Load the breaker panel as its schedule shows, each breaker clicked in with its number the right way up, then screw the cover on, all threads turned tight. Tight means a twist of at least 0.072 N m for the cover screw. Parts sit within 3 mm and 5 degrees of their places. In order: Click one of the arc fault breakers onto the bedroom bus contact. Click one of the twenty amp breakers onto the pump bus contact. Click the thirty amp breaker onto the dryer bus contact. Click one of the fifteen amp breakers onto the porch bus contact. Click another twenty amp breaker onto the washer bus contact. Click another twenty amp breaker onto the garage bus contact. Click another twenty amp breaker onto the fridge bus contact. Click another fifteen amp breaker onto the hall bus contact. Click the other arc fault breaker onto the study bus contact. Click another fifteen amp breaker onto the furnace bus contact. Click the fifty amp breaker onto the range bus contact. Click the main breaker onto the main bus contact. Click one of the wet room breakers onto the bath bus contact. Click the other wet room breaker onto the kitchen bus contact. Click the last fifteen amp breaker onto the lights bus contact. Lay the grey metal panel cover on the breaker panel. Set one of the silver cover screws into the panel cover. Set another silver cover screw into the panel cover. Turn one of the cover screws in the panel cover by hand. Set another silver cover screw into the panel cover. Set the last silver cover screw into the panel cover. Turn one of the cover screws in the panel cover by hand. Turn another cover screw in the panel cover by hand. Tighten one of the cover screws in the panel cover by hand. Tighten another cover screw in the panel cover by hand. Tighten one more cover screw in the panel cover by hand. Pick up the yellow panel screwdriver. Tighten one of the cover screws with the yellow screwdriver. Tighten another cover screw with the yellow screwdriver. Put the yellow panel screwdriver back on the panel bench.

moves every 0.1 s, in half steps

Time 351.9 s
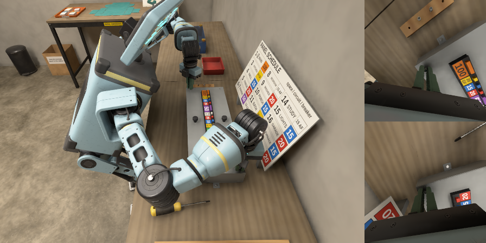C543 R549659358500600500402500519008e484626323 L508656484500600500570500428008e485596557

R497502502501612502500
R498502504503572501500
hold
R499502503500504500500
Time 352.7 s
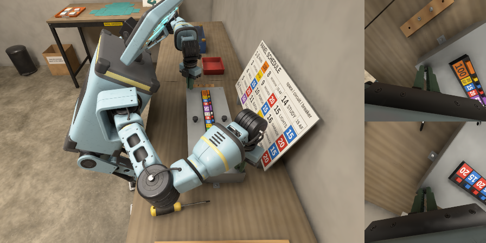C543 R548659358500600499426500567012e484627324 L508656484500600500570500428008e485596557

hold
hold
R500500500502492499500 L500502500
R500500500500454500500e496492498 L500508500e500500500
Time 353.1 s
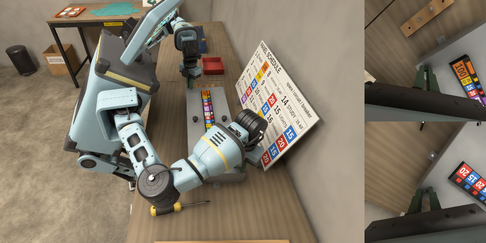C543 R548659358500600500424500565018e484627324 L508656484500600500570500428008e485596557

R500502500499412498500 L500512500498508501500e502508503
R500502500499390498500 L500508500498548501500
R499502498497386499500 L498504501500590500500
R499502498497386499500 L498500501500612500500
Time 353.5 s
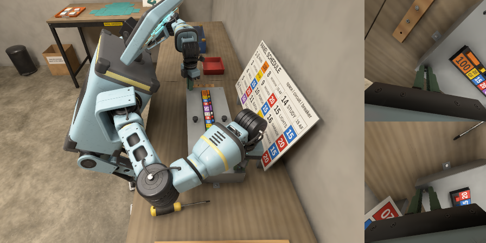C543 R548659359500600500400500509018e483626323 L508657484500600500551500414008e486600558

R499502498498386501500 L498500501498616501500e506524506
R499502498498386501500 L498500501498616501500
R501502497500386500500 L498500501501616502500
R502502499499386498500 L498502501501616502500e508526502
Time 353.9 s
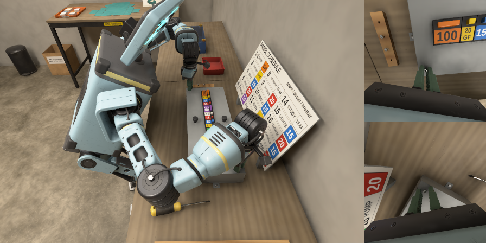C543 R548659358500600500434500425018e484626323 L508658484500600500459500409008e488606559

R502502499499386498500 L498502501501616502500
R500502500499386498500 L498502501498616501500e506522498
R500502500499386498500 L500502500499616503500
R502502499497386499500 L500502500501616502500
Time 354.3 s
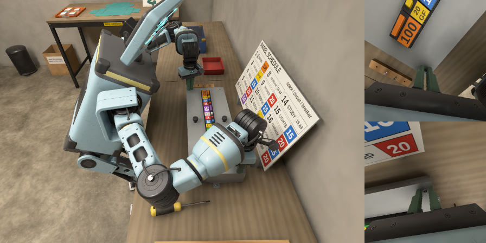C543 R548659358500600500512500401017e483627323 L508658484500600499404500471008e489610559

R502502499497386499500e499494498 L500502500500616500500e503522498
R500502500500386500500 L500502500498616501500
R499502498500386500500 L500502500498616501500e503516501
R500502500498386501500 L500502500500616500500
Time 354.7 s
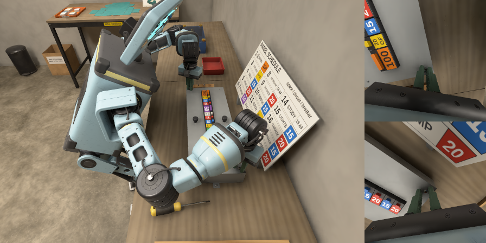C543 R548659358500600500582500443018e483626323 L508658485500600499415501553008e490615559

R500502500497388499500 L502502499500616500500
R501502497499386498500 L502502499501616502500
R501502497499386498500 L502502499500616500500e503514498
R501502497497386499500e499498498 L501502497498616501500
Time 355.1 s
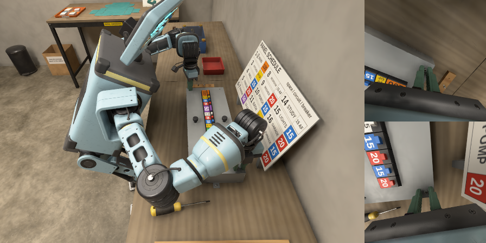C543 R548659358500600500598500522018e484627323 L508658485500600500484500599008e491619558

R502502499497386499500 L501502497498616501500
R502502499499386498500 L501502497498616501500
R500502500500386500500 L501502497498616501500
R502502499499386498500 L500502496498616501500e504516495
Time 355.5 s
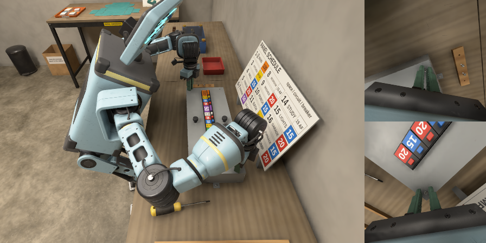C543 R548659358500600500549500587018e484627323 L508658485500600500564500577008e492622557

R502502499499394498500e497496499 L500502496498608501500e503506498
R502502499499432498500 L500502496498570501500
R503502498500474500500
hold
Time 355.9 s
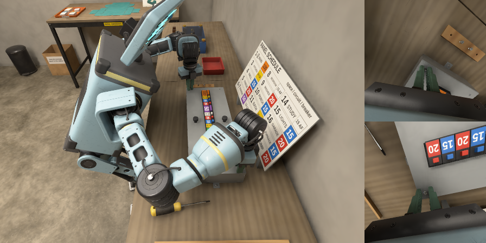C543 R548659358500600500500500600017e484626323 L508658485500600500594499535008e492623557

L500502496498500501500
hold
R500500500500500500482 L500502496498500501512
hold
hold
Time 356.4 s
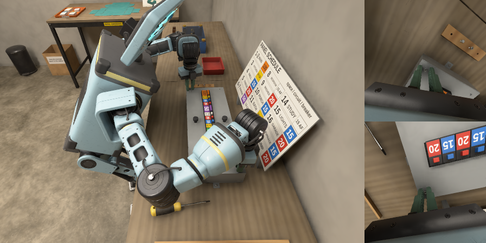C543 R548659358500600500500500600008e484626324 L508658484500600500594500534020e492623557

hold
hold
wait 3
L500496500
R502500499502500499500 L500480500e497476502
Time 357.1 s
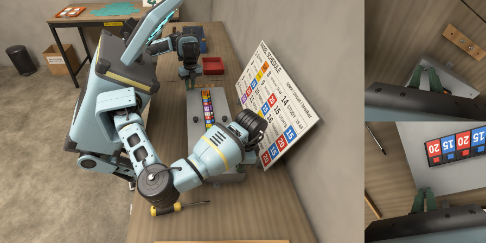C543 R548659358500600499500501600007e484626324 L508658484500600500594500534020e492623557

R502500499502508499500 L500462500e494452502
R502500499502546499500 L501454502e496454500
R502500499502588499500 L501458502
R502500499502610499500 L502472499
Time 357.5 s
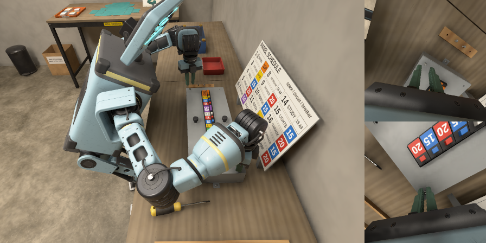C543 R548659358500600500541500591007e484626323 L508648484500600500594500534020e491615557

R502500499502616499500
R502502499500616500500
R501500497500614500500
R501500497502614499500
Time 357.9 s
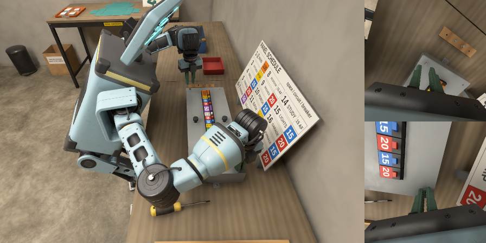C543 R549659359500600500595500531007e484627324 L508648484500600500594500534020e491614556

R501500497503614501500
R500502496503616501500
R500502496501616502500e498496497
R498502497501616502500
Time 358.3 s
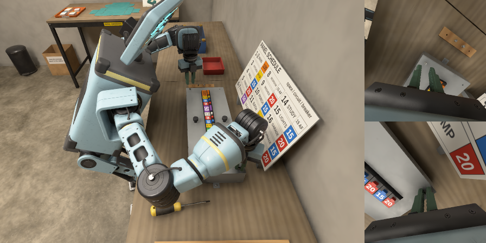C543 R549659359501600500586500449007e484626324 L508648484500600500594500534020e491614556

R498502497501614502500
R498502497501614502500
R496502498501614502500
R496502498501614502500
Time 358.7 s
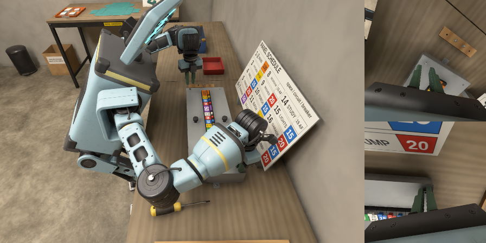C543 R549659358501600500530500405007e484627323 L508648484500600500594500534020e491614556

R496502498502614503500
R494502499502614503500
R496502500501614502500
R496502500503614501500
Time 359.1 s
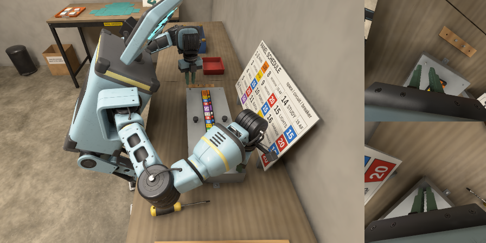C543 R549659358501600500440500420007e484627324 L508648484500600500594500534020e491614556

R496502500503614501500
R496502500503614501500
R497502502504614502500
R497502502504614502500
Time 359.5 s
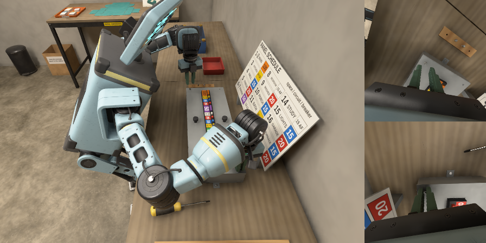C543 R549659358501600500402501480007e484627323 L508648484500600500594500534020e491614556

R498502501501614502500
R498502501501614502500
R499502503503606501500
R499502503503568501500
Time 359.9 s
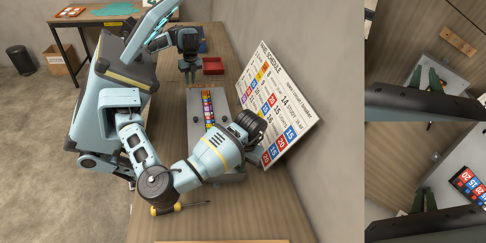C543 R548659358501600500423500564007e484628324 L508648484500600500594500534020e491614556

hold
R501502502500504500500
hold
hold
R501502502500498500512
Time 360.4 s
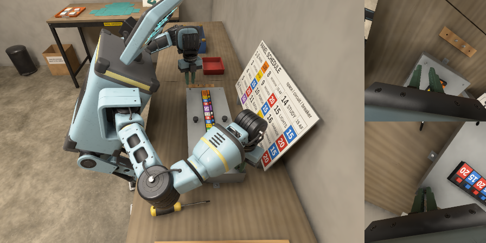C543 R548659358500600500426500568007e484628324 L508648484500600500594500534020e491614556

hold
hold
hold
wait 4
R499496503 L500498504500496500500
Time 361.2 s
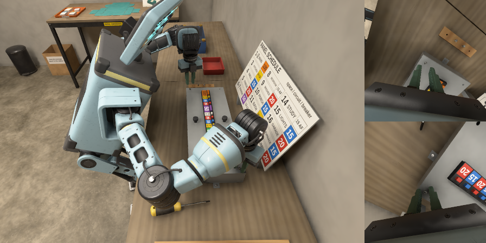C543 R549659358500600500426500567019e484628324 L508648484500600500594500534020e491614556

R496472519500488500500 L498486523500484500500
R491448541500474500500 L493476549500466500500e471468540
R485454581500446500500 L489484583502440499500e446460575
R479476616500422500500 L488498607500420500500e430476592
